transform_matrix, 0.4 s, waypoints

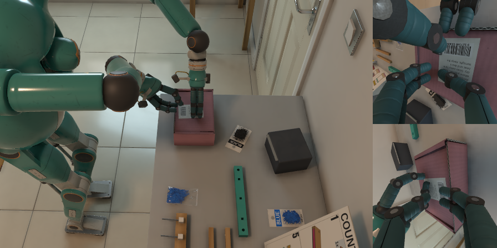R 480 -2 108, 76 -8 -64, -64 8 -77, 14, tips 0 -16 146, 12 16 147, -12 15 146. L 550 -21 91, 0 -57 -82, -2 82 -57, 11, tips 0 14 144, 12 -14 147, -12 -15 147. Base. Camera 544 -802 1073, -2 60 -80, 100 3 0
right matrix: -0.114 -0.637 0.763 0.480 -0.993 0.083 -0.079 -0.002 -0.013 -0.767 -0.642 0.108; gripper: 0.014; thumb: 0.000 -0.016 0.146; index: 0.012 0.016 0.147; middle: -0.012 0.015 0.146
left matrix: -1.000 -0.016 0.002 0.550 -0.014 0.821 -0.570 -0.021 0.007 -0.570 -0.821 0.091; gripper: 0.011; thumb: 0.000 0.014 0.144; index: 0.012 -0.014 0.147; middle: -0.012 -0.015 0.147
base: 0.000 0.000 0.000

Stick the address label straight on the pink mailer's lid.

right matrix: -0.113 -0.637 0.762 0.481 -0.993 0.083 -0.078 -0.002 -0.013 -0.766 -0.642 0.107
left matrix: -1.000 -0.016 0.001 0.566 -0.014 0.821 -0.570 -0.028 0.008 -0.570 -0.821 0.089; gripper: 0.016; thumb: 0.000 0.019 0.146; index: 0.012 -0.015 0.147
